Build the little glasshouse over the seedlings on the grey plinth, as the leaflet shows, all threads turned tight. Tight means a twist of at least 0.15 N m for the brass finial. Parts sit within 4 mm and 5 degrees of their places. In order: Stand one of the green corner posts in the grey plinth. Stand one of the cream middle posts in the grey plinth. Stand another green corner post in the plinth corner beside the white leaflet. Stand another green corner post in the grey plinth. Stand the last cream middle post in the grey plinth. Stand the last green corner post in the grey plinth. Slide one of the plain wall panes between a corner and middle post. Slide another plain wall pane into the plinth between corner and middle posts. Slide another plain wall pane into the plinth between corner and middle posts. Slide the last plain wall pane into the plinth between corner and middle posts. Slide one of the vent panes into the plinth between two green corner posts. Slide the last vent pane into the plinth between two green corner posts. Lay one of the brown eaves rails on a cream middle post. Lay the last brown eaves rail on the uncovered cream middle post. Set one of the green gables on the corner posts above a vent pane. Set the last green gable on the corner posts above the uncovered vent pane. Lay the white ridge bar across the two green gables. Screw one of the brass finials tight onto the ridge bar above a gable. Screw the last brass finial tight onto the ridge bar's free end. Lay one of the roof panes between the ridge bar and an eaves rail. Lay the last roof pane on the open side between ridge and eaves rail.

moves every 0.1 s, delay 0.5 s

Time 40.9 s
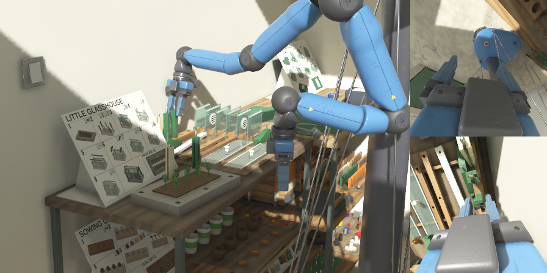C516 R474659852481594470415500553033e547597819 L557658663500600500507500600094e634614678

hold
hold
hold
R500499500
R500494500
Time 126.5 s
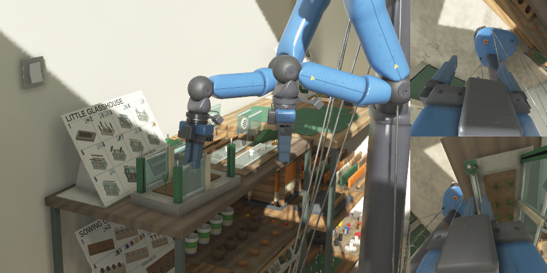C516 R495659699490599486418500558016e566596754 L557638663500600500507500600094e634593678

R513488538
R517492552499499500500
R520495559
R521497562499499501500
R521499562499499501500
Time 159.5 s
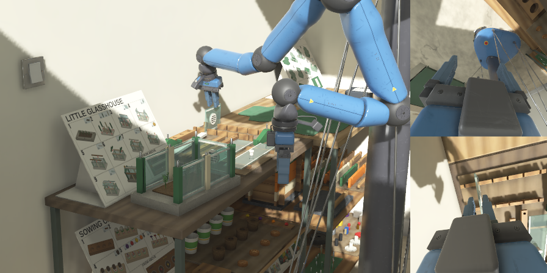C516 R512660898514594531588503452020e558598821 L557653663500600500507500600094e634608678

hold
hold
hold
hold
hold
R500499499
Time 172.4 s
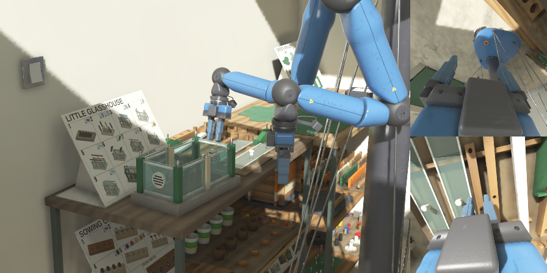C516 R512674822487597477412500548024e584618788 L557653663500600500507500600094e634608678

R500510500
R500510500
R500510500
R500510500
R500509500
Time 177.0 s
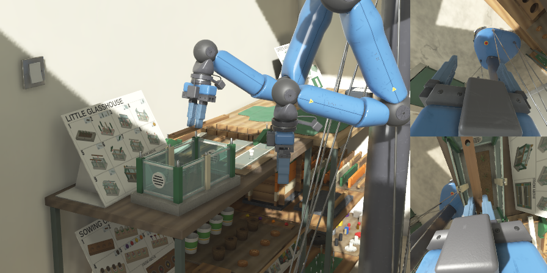C516 R497637721486597478418501557019e571615764 L557653663500600500507500600094e634608678

R500504500
hold
hold
hold
R500502500
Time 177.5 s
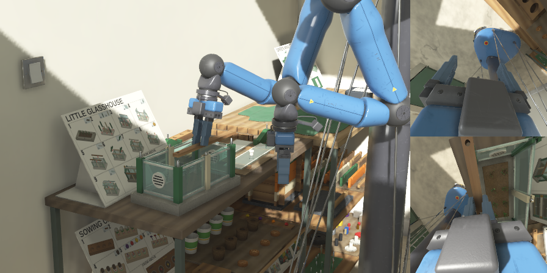C516 R501645707486597479418501557019e572615760 L557653663500600500507500600094e634608678

R500504500
R500505500
R500504500
R500504500
R500504500
R500504500
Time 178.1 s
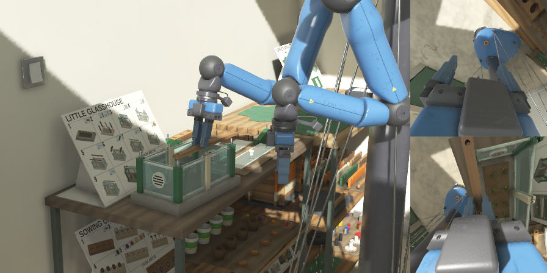C516 R500646707486597479418501557019e572615760 L557653663500600500507500600094e634608678

R500505500
R500505500
R500504500
R500504500
R500505500
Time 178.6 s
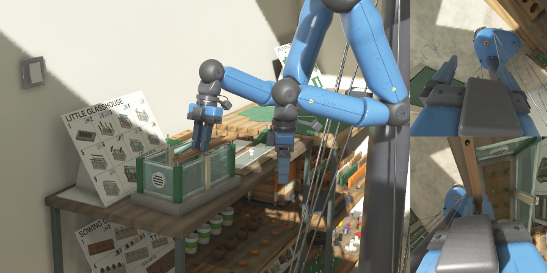C516 R500648707486597479418501557019e573615761 L557653663500600500507500600094e634608678

R500505500
R501504500
hold
hold
hold
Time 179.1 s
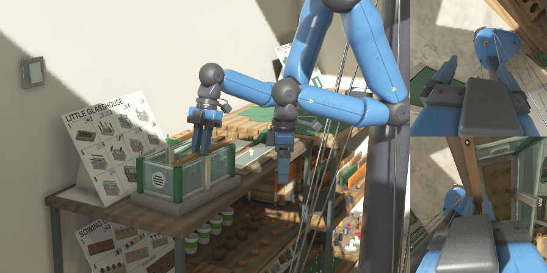C516 R500651707486597479418501557019e574615761 L557653663500600500507500600094e634608678

R500502500500500500513
hold
hold
R500500500
R500497500
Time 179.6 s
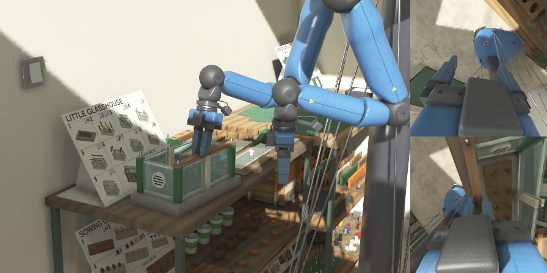C516 R500652707486597479418500557019e574615761 L557653663500600500507500600094e634608678

R500488500
R501478503
R506475514
R511477528501500499500
R513485545502499498500
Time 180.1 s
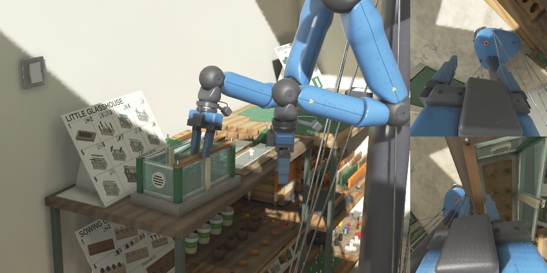C516 R500653707486597479418500557032e574615761 L557653663500600500507500600094e634608678

R513494558502499498500
R511502564502499500500
R507507565503498501500
R505511565504498501500
R503513564505499500500
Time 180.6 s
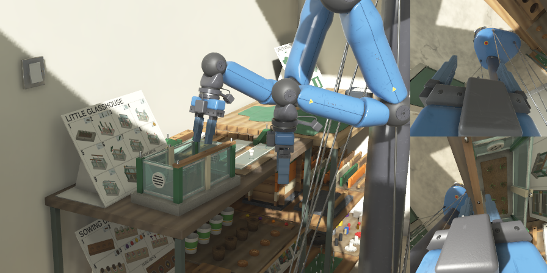C516 R503643713486597479418500557032e575616763 L557653663500600500507500600094e634608678

R501516563506498498500
R499518564506498497500
R498519564506498496500
R497521563506498494500
R496522563505498494500
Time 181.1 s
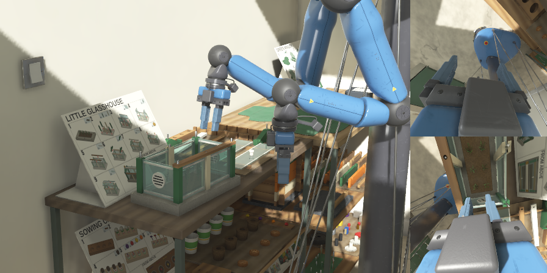C516 R508644747486597482416498555032e586619774 L557653663500600500507500600094e634608678

R494523562505498495500
R492524561505498496500
R490526559504498498500
R489527553503499499500
R489526544503499499500
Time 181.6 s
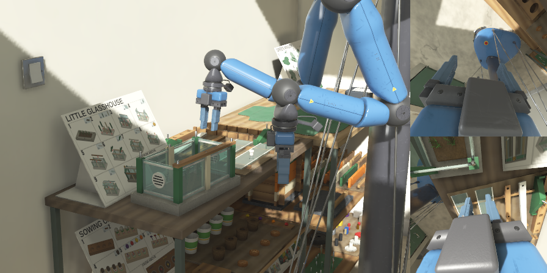C516 R507653782493599491414499552032e587619778 L557653663500600500507500600094e634608678

R492524528
R496520512
R499512503
hold
R501500500501500500500
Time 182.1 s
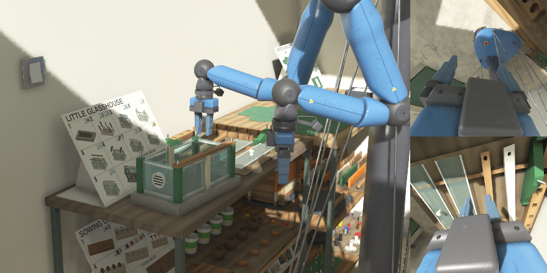C516 R502667814500600497413501549032e576617786 L557653663500600500507500600094e634608678

hold
R500501500
R499507501
R499513502501499500500
R499515502
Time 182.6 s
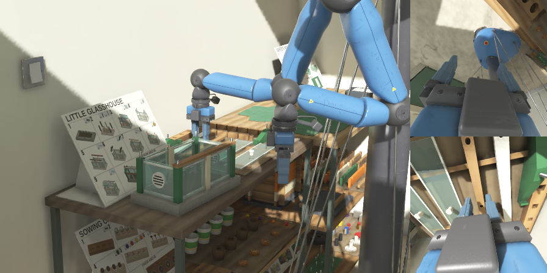C516 R500675821500600499412501548032e573616789 L557653663500600500507500600094e634608678

R500516501
R500513500
R500508500
hold
hold
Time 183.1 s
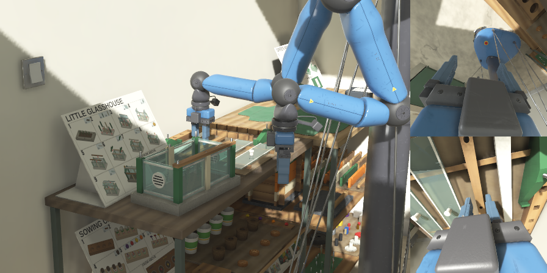C516 R500678822500600500412500548032e572616789 L557653663500600500507500600094e634608678

R501500500500500500468
hold
R500500500
hold
hold
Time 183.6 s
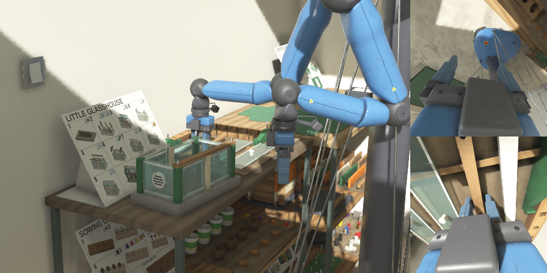C516 R500684822500600500412500547032e572615789 L557653663500600500507500600094e634608678

hold
R500499500
R500496500
R500492500
R500488500
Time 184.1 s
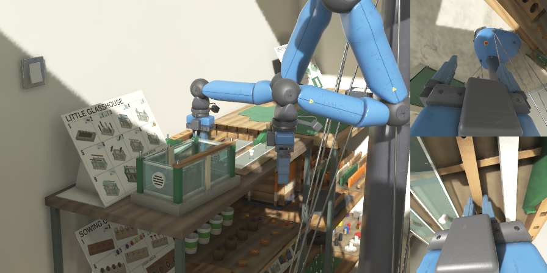C516 R500684822500600500412500547019e572615789 L557653663500600500507500600094e634608678

R500486500
R501489500
R501494500
hold
R499499500
hold
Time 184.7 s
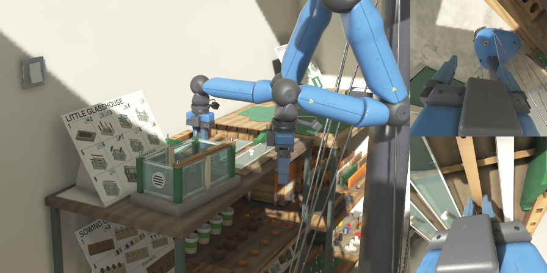C516 R500680822500600500412500547019e572615789 L557653663500600500507500600094e634608678

hold
R498492492
R495484482500501500500
R491480468
R487479456500501500500
